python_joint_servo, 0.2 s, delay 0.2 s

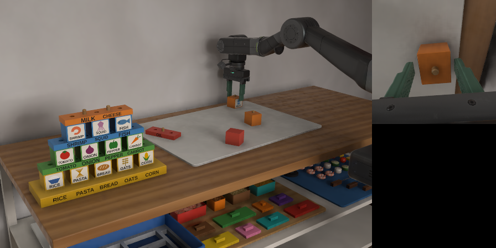R joints -5 81 14 1 84 -93, 835 0 54, -1 1 -100, 99 14 0, 58. Torso joints 531. Base. Camera -510 1154 541, 78 -53 -33, -55 -83 1
arm.servo_j([-0.081, 1.419, 0.250, 0.009, 1.475, -1.628])
arm.gripper.move(0.058)
torso.move(0.531)
base.move(0.000, 0.000, 0.000)

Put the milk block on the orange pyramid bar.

arm.servo_j([-0.081, 1.442, 0.244, 0.009, 1.459, -1.629])
